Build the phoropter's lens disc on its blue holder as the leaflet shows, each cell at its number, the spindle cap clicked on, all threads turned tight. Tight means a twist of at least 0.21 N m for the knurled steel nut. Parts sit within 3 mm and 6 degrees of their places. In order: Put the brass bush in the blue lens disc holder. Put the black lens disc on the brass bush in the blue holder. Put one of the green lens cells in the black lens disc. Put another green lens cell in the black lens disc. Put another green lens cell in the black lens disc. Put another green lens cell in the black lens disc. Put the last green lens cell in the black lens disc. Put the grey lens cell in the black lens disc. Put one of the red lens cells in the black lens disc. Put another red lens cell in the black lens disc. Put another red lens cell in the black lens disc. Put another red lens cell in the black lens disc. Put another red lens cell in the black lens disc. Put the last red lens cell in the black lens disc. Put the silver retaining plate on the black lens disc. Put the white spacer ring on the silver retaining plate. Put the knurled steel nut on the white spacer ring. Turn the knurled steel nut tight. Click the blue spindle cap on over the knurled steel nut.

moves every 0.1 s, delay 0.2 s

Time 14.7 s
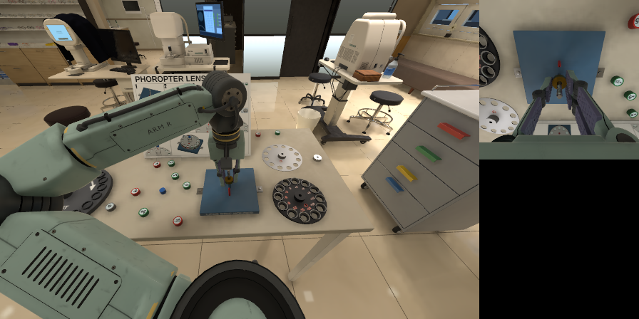C544 R493597324500600500400500496023e421553274

R500511499
R500505500
hold
hold
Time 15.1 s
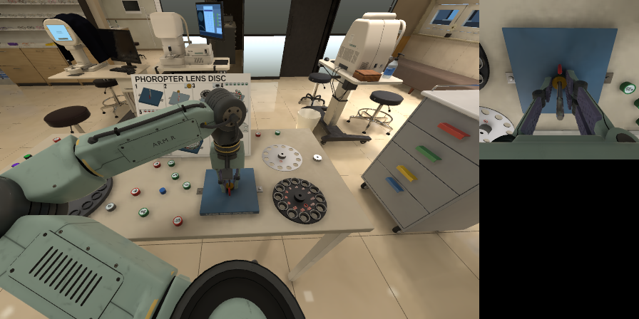C544 R493604324500600500400500496023e419557274

hold
R500500499500500500523
hold
R500500500
hold
